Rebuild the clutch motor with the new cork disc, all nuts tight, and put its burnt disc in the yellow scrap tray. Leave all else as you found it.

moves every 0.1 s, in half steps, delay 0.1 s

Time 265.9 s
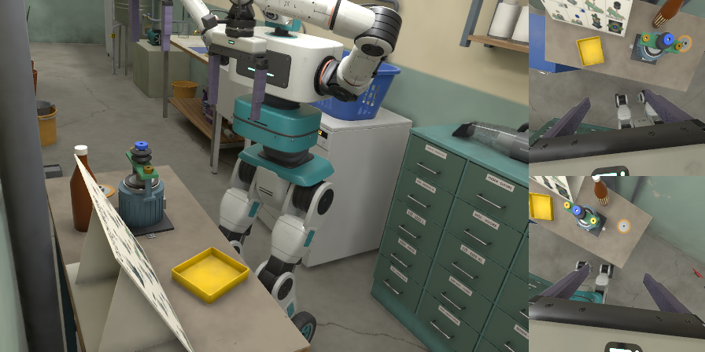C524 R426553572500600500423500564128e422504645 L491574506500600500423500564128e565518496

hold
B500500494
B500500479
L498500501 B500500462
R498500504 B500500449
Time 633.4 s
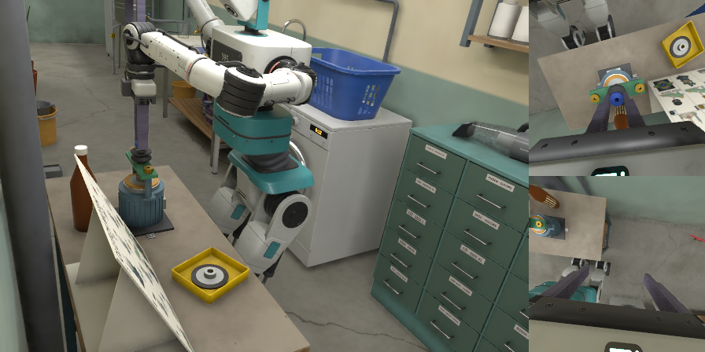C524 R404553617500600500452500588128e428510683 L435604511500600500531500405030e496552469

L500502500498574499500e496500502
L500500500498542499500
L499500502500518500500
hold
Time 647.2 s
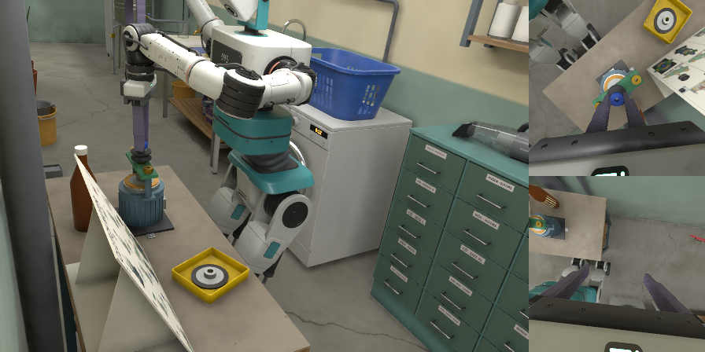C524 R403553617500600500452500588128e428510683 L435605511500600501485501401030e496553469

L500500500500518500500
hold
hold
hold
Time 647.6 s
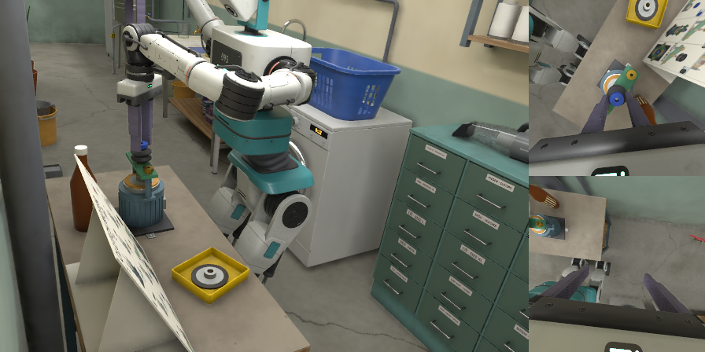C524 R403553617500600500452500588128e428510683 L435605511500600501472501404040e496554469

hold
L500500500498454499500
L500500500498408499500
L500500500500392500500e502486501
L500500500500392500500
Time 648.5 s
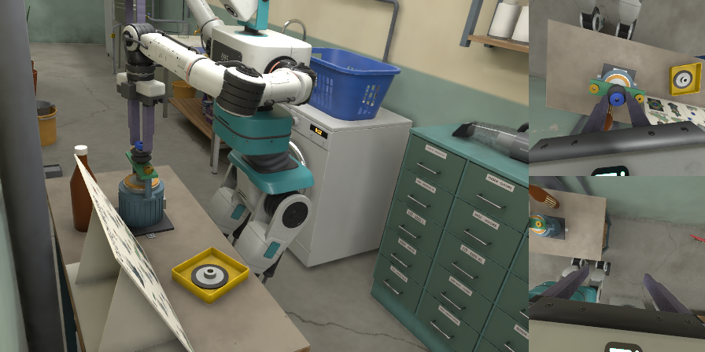C524 R403553617500600500452500588128e428510683 L435605511500600500589500455040e496551469

L500500500500390500500
L500500500500390500500
L500500500500390500500e502488501
L500500500500392500500
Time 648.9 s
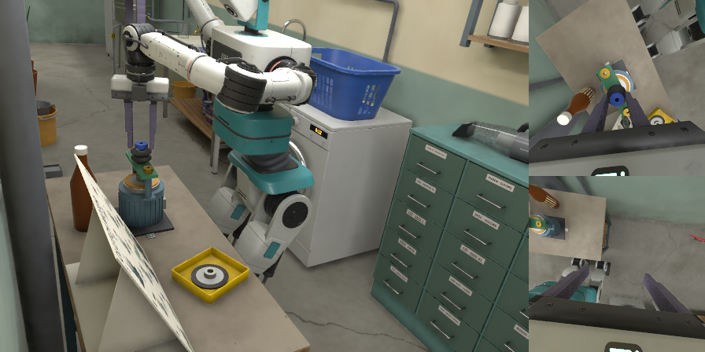C524 R403553617500600500452500588128e428510683 L435605511500600500597500526040e497550469

L500500500500392500500
L500500500500390500500e502490501
L500500500500390500500
L500500500500390500500
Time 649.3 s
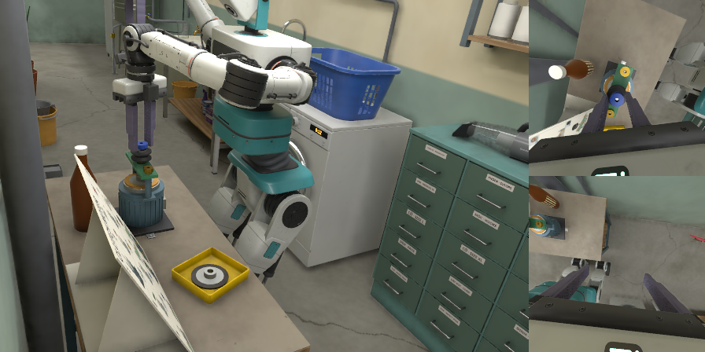C524 R403553617500600500452500588128e428510683 L435605511500600500536500593040e497547469

L500500500500390500500e504486501
L500498500500392500500
L500498500500392500500
L500500500501390498500
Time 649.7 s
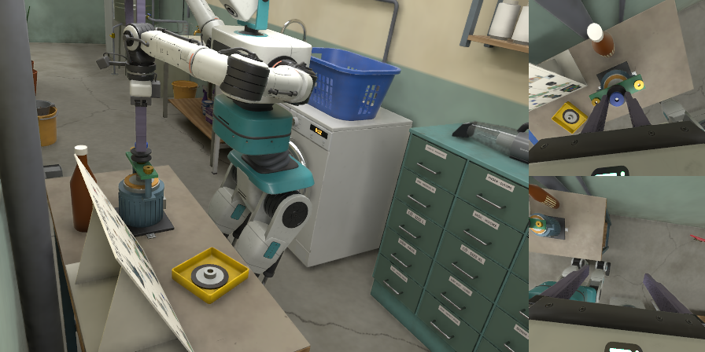C524 R403553617500600500452500588128e428510683 L435605511500600500465500594040e497545469

L500502500501390498500e503486502
L500500500500390500500
L500498500499390502500
L500500500500392500500
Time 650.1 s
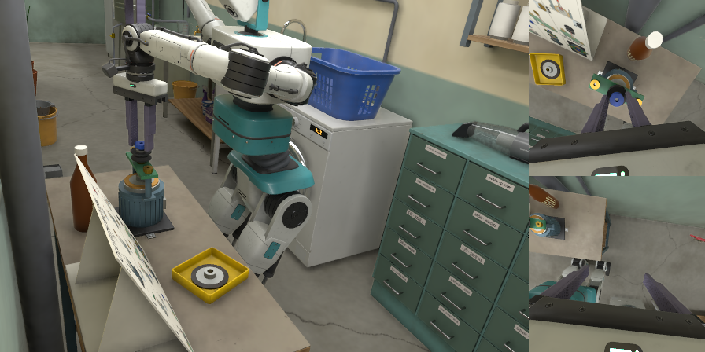C524 R403553617500600500452500588128e428510683 L435605511500600500404500527040e498542470

L500500500500392500500e503486502
L500500500500396500460
L500500500500426500500
L500500500500458500500
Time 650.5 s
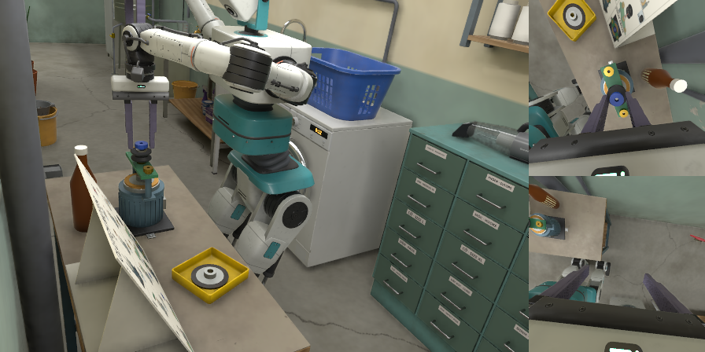C524 R403553617500600500452500588128e428510683 L435605511500600500408500461040e498540470

L499500502500482500500
hold
hold
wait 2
L500500500500546500500
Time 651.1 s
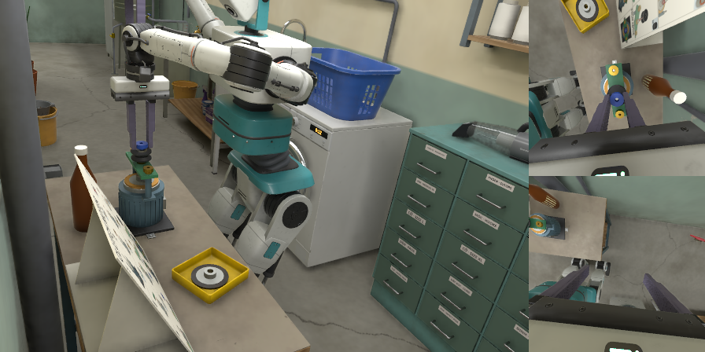C524 R404553617500600500452500588128e428510683 L435605511501600500414500450030e498539470

L500500500502592501500e498506499
L499500502502606501500
L499500502500608500500
L499500502502610501500
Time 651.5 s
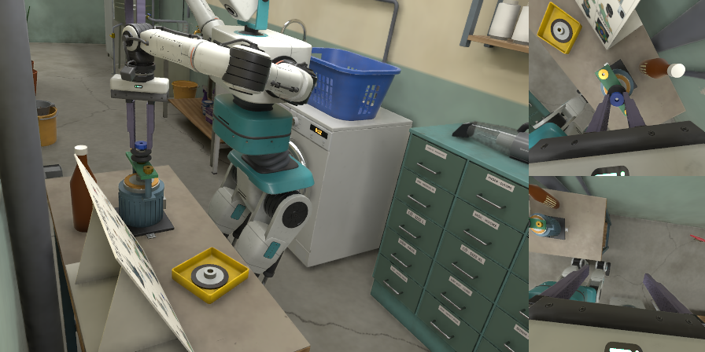C524 R403553617500600500452500588128e428510683 L435605511500600500400500502030e498541470

L500500500502610501500e498510499
L500500500500610500500
L500500500502608501500
L500500500502608501500e498510499
